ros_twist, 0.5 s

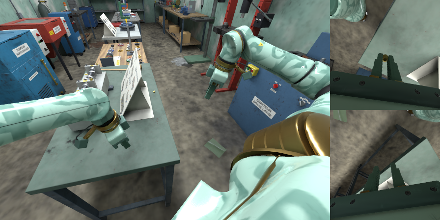R 337 -517 219, 19 9 -98, -41 91 0, 27. L 437 -154 133, -4 -20 -98, 98 -20 0, 12. Base. Head -45 42. Camera 140 -59 544, 52 -53 -67, -71 -71 0

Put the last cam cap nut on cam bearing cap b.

right_twist: {linear: {x: 0.000, y: 0.000, z: 0.000}, angular: {x: 0.00, y: 0.00, z: 0.00}}
right_gripper: {position: 0.027}
left_twist: {linear: {x: 0.000, y: 0.000, z: 0.000}, angular: {x: 0.00, y: 0.00, z: 0.00}}
left_gripper: {position: 0.000}
cmd_vel: {linear: {x: -0.054, y: -0.163}, angular: {z: 0.323}}
head: {pan: 0.00, tilt: 0.00}
